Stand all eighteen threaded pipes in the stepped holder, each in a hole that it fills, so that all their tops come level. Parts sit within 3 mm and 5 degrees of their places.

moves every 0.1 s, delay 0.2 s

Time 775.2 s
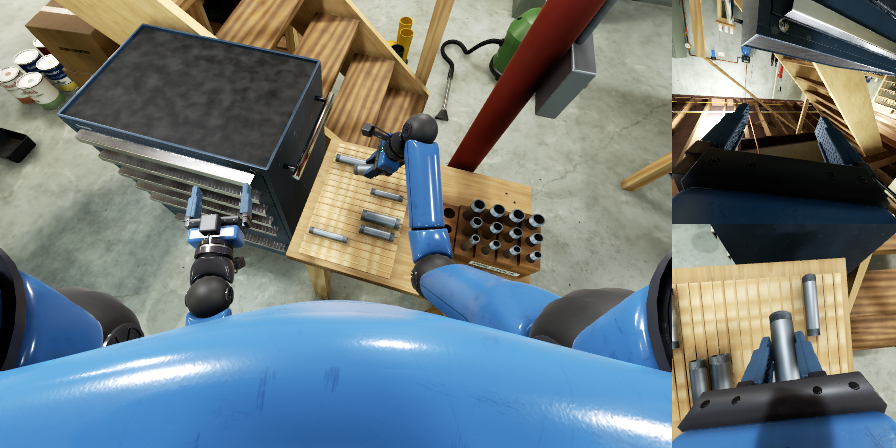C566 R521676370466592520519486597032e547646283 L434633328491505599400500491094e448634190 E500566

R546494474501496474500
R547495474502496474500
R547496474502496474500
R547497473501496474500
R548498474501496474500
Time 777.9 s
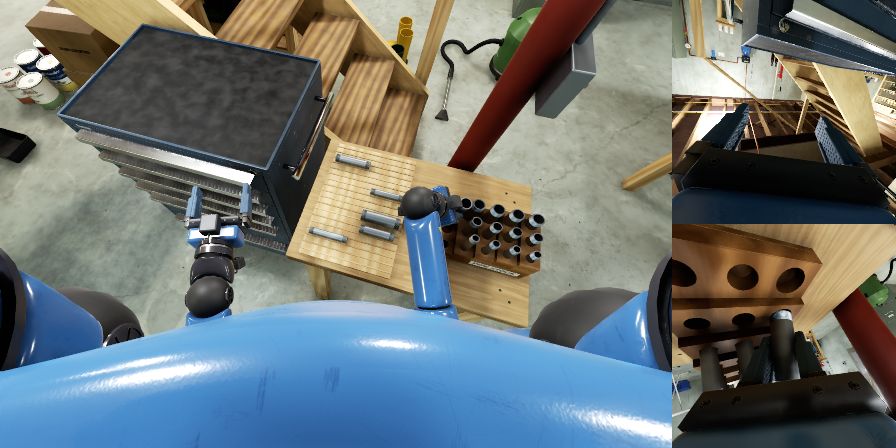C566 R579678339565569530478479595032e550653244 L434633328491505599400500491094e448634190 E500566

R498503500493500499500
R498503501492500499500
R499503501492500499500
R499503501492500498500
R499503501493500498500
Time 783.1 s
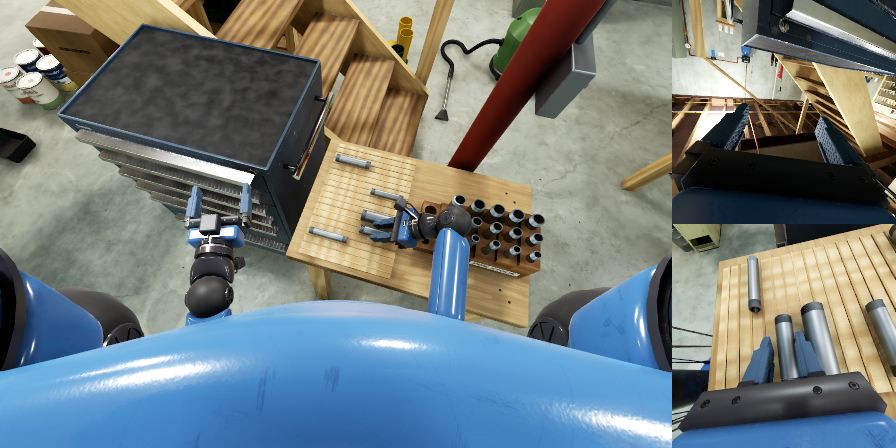C566 R523692327432571519527501596031e548653237 L434633328491505599400500491094e448634190 E500566

R500501502
hold
hold
hold
R500495500
R501490500
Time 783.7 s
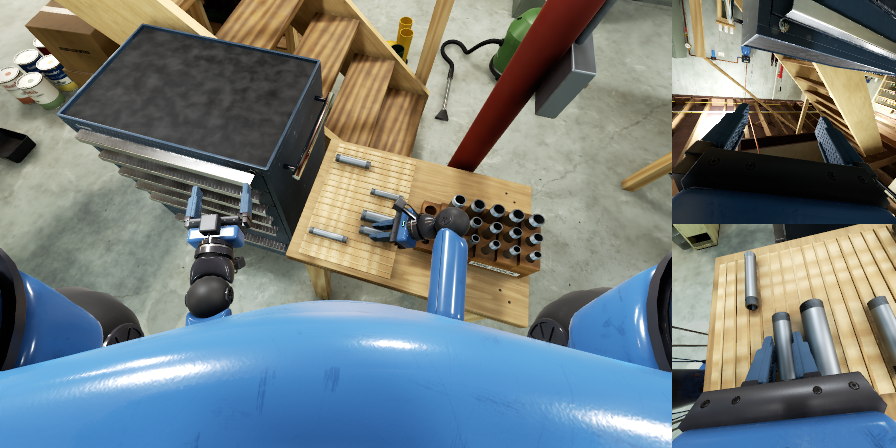C566 R523693327433571519527500596026e548653238 L434633328491505599400500491094e448634190 E500566

R502484500501499494500
R504479500501498487500
R510476499502497481500
R517475499502496477500
R523479499501496476500
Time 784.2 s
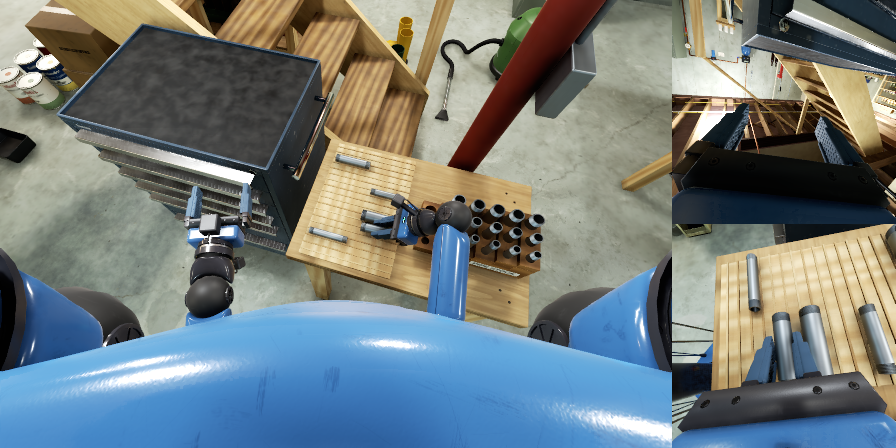C566 R524686327440578519526497597026e549653238 L434633328491505599400500491094e448634190 E500566

R528483500501496475500
R532487500502496475500
R533490499502496475500
R534492499502496474500
R535493499502496474500
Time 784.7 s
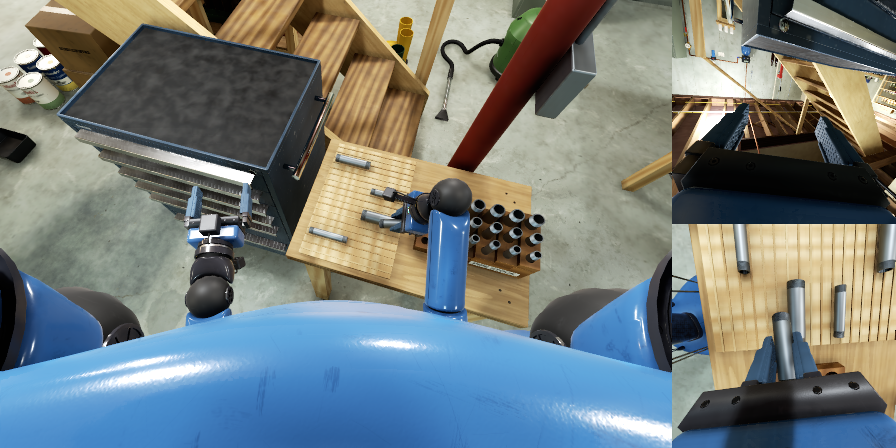C566 R537676327479596520514483598026e550653243 L434633328491505599400500491094e448634190 E500566

R536495499501496475500
R536496499501496474500
R536498499502496474500
R536499499502496474500
R533501499502496474500
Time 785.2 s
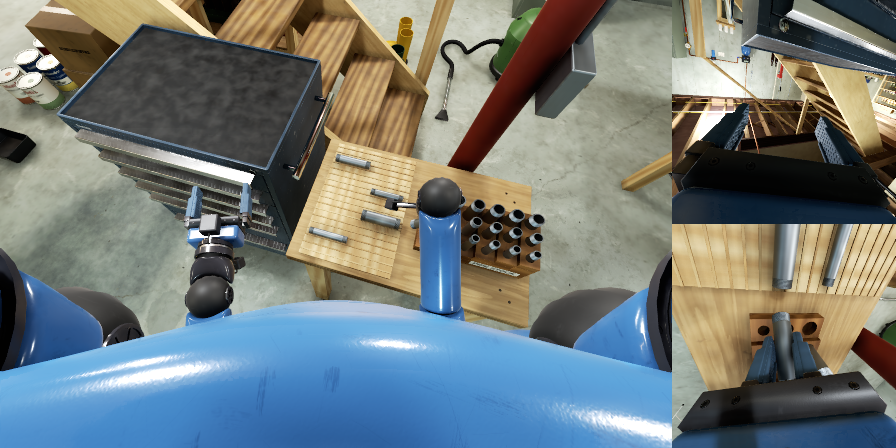C566 R556672327524594523497477597026e550653243 L434633328491505599400500491094e448634190 E500566

R529502499502496475500
R521503499501497480500
R513504499501498485500
R506504500500498492500
R502503500
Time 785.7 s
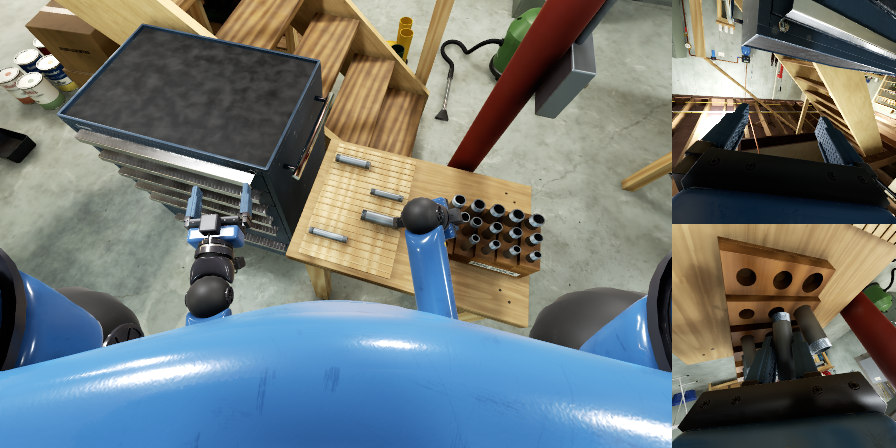C566 R573673327561574530480478596026e552653235 L434633328491505599400500491094e448634190 E500566

R500501499500500500500
R500500499
hold
hold
R500500500500500499500
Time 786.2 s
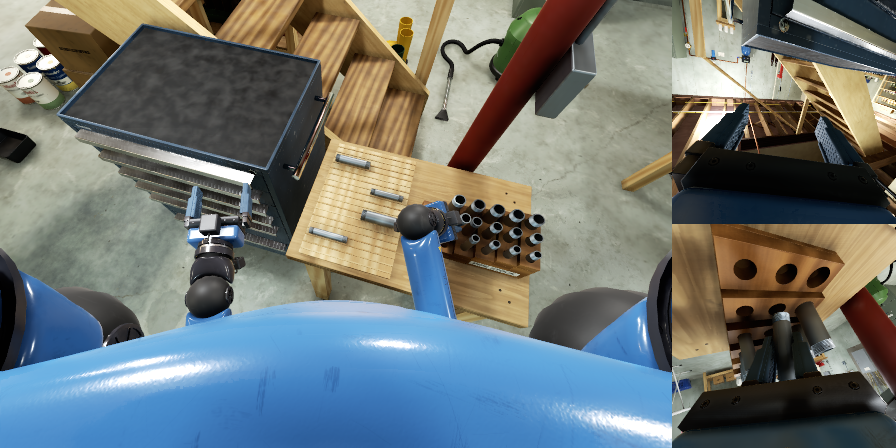C566 R575674327565569531477479595026e553652233 L434633328491505599400500491094e448634190 E500566

R500502500
R500504500
R500505499
R500505499
R500505499
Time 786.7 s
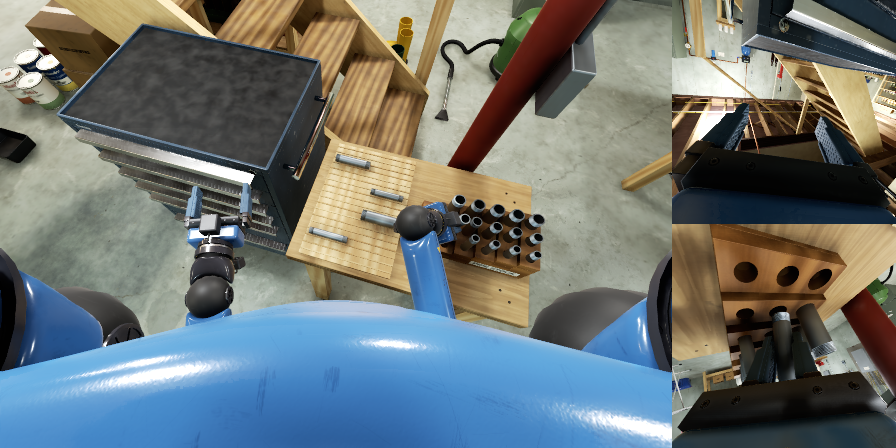C566 R575676327566569531477480595026e553652233 L434633328491505599400500491094e448634190 E500566

R500504499
R500504499
R500504499498500500500
R499504500496500499500
R499504501494500499500
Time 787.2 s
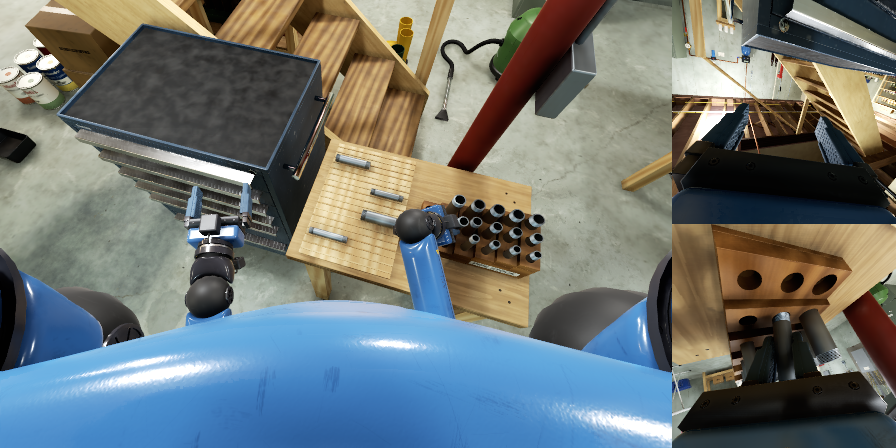C566 R575678326566569531477479595026e553652231 L434633328491505599400500491094e448634190 E500566

R499504501492500499500
R499503501492501498500
R499503501492501498500
R499504501493500499500
R499504501494500499500
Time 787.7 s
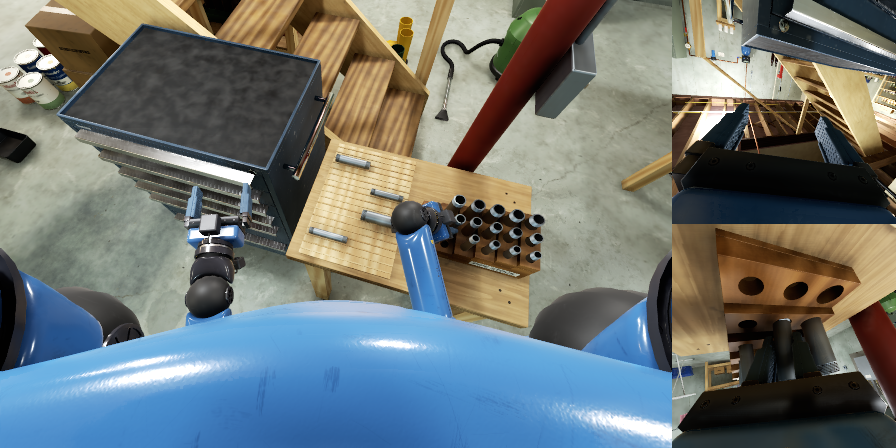C566 R574681328568570522477491597026e552653237 L434634328491505599400500491094e448634190 E500566

R499503501495500499500
R499501501
hold
hold
R500500500500500500510
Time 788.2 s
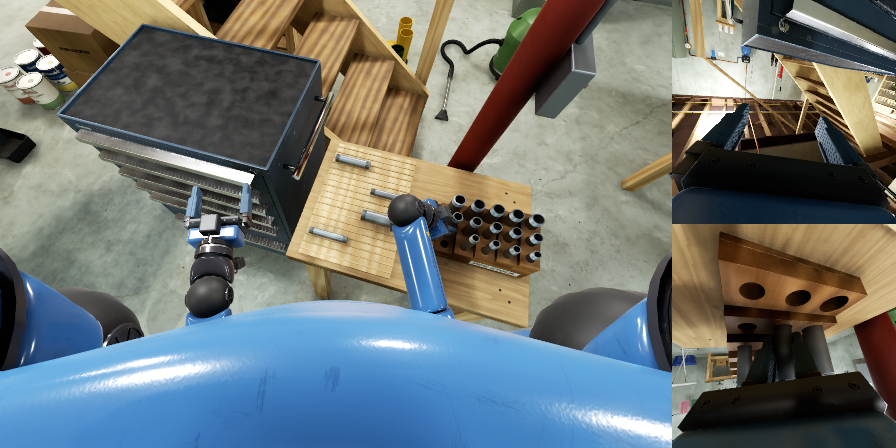C566 R574682329569570516477500597026e551653242 L434633328491505599400500491094e448634190 E500566

R500500500500500500509
R500499500
R500498500
R500498500
R499498500
R496496499
R493495499500500501500
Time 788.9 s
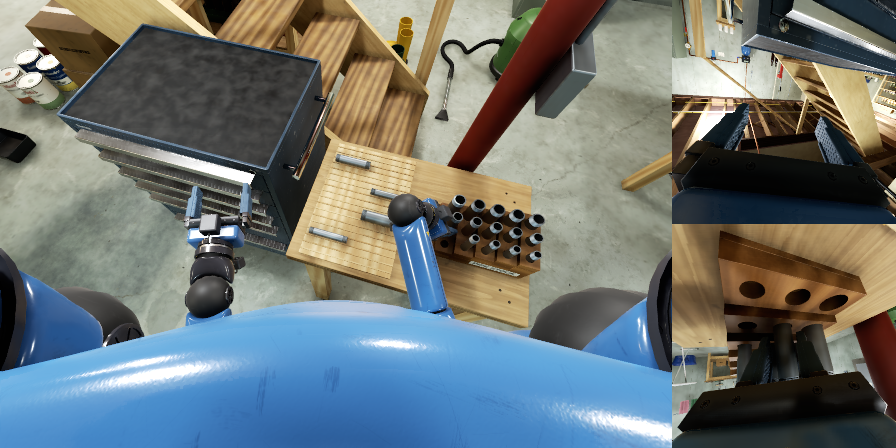C566 R574682328569570516477500597035e551653242 L434633328491505599400500491094e448634190 E500566

R489493499502501507500
R484491501504503513500
R480491505506505519500
R477493510507505523495
R476495515507504525500
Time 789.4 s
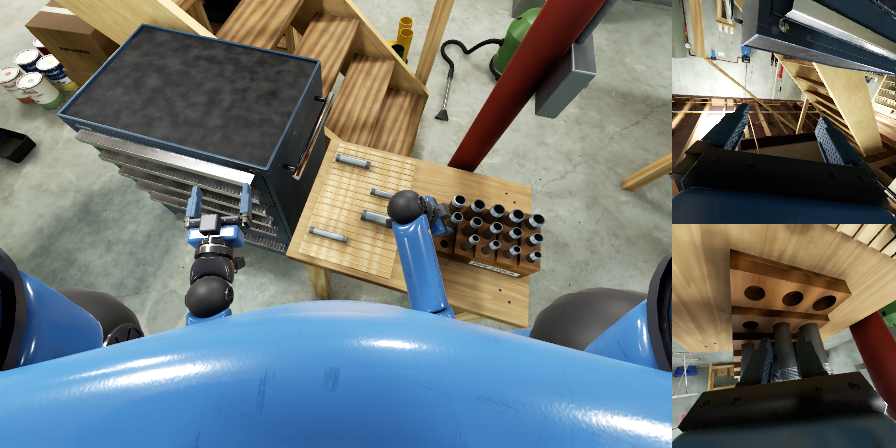C566 R570679328564575517478496597035e551653243 L434633328491505599400500491094e448634190 E500566

R477497518506504526500
R479499520505504526500
R480501520504503526500
R481502521502503526500
R481502521501503526500
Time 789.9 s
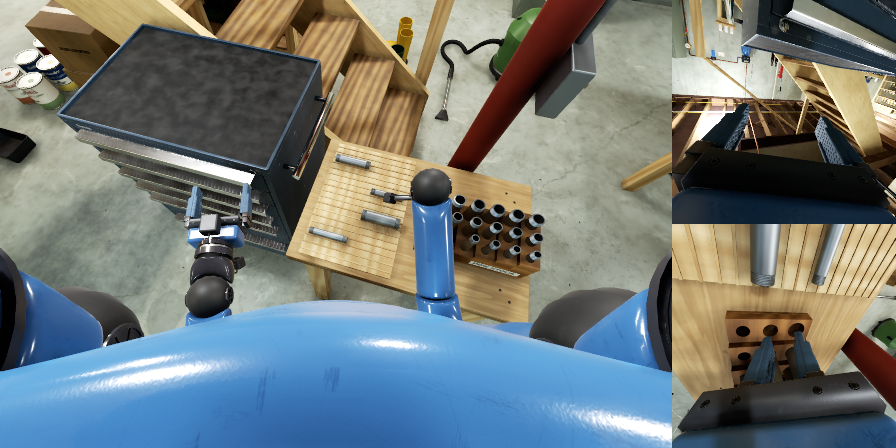C566 R556676336522595524495477597030e550653250 L434633328491505599400500491094e448634190 E500566

R482503521500502526500
R483504521499502526500
R484505521497503526500
R484506521496504526500
R486506519495505527500
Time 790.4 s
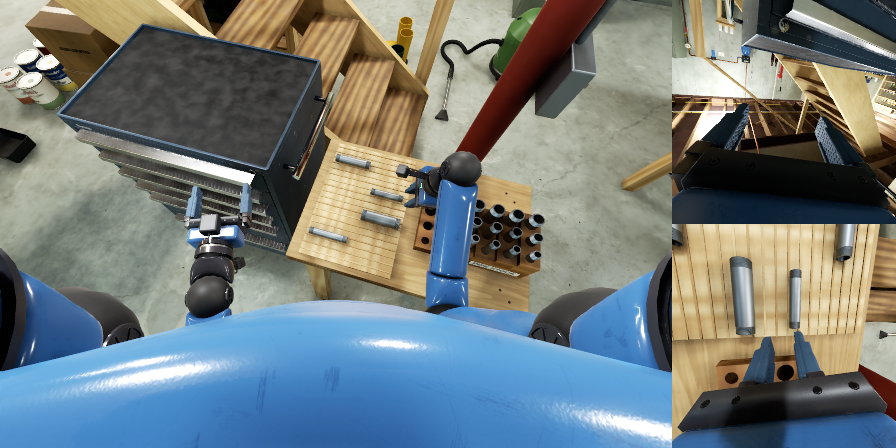C566 R546678348476594524512478597030e552652260 L434633328491505599400500491094e448634190 E500566

R489506515495505526500
R492505510496504520500
R495504506497503514500
R497502502498502508500
R499501500
